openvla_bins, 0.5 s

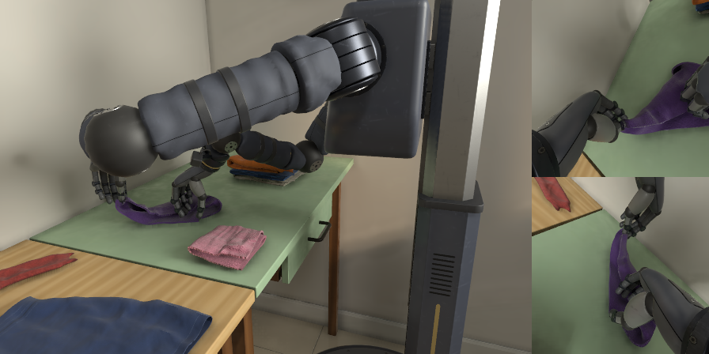R -190 90 967, 4 95 31, -93 -8 35, 31, tips 15 24 124, 21 70 126, 4 70 125, -13 70 122, -28 72 109. L -354 51 939, 4 95 31, 41 27 -87, 0, tips 15 -48 121, 23 -59 127, 3 -53 125, -12 -49 122, -28 -50 109. Base. Camera 1201, -4 -95 -31

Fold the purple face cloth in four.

126 130 129 128 128 128 84 128 128 128 128 128 128 128 128 128 128 128 128 128 128 128 128 128 128 128 128 128 0 128 128 128 128 128 128 128 128 128 128 128 128 128 128 128 128 128 128
